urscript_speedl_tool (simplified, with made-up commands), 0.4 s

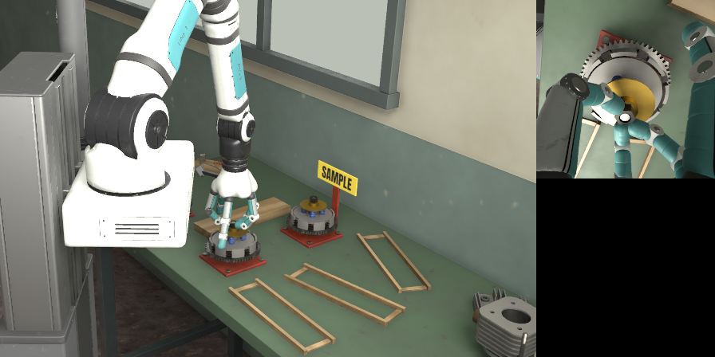R -53 810 1605, 0 100 0, 100 0 8, 16, tips 0 -16 132, 89 -29 145, 0 16 131, -12 10 131, -95 -31 143. Base. Camera 904, 1 39 92, 100 -4 0

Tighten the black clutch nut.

speedl(in_tool([0.000, 0.001, 0.000, 0.01, -0.01, 0.63]), a=5)
rq_move(255)
set_thumb([-0.003, 0.001, 0.000])
set_index([0.000, 0.000, 0.000])
set_middle([0.006, -0.006, 0.002])
set_ring([0.000, 0.004, 0.004])
set_little([0.000, 0.000, 0.000])
set_base([0.000, 0.000, 0.000])
